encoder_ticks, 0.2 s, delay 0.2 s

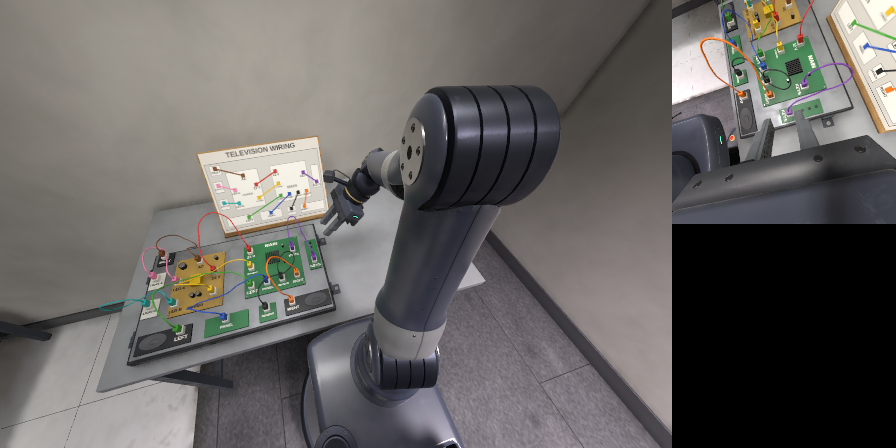R joints 13 20 104 38 70 -120, 408 56 219, 0 60 -80, 100 -1 -1, 32. Torso joints 502. Base. Head -15 51. Camera 14 134 722, 61 -16 -78, -26 -97 0
2191,2271,3234,2484,2847,683,32,502,0,0,2048,1877,2627

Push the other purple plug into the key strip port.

2093,2184,3171,2409,2898,866,32,502,0,0,2048,1878,2627
